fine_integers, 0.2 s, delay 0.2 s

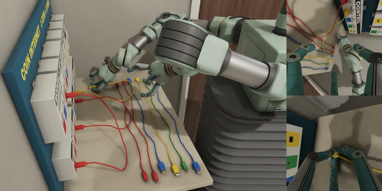R 715 -268 869, 69 -14 -71, -70 14 -70, 12, tips 0 -8 145, 16 7 146, -16 7 146. L 470 -89 1018, 67 -47 -57, 70 12 71, 110, tips 0 63 147, 54 -32 146, -55 -31 147. Base. Camera 450 704 1504, 1 -81 -58, -100 -2 0
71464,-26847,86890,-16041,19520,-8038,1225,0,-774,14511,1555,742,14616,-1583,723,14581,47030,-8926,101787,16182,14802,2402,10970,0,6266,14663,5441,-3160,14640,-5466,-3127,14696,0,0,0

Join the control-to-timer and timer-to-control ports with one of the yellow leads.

70418,-27081,89464,-16594,18800,-7840,2344,0,-1649,14547,1933,962,14623,-1957,947,14588,47008,-8952,101795,16182,14798,2402,10978,0,6281,14661,5440,-3135,14718,-5500,-3138,14692,-3,2,-1
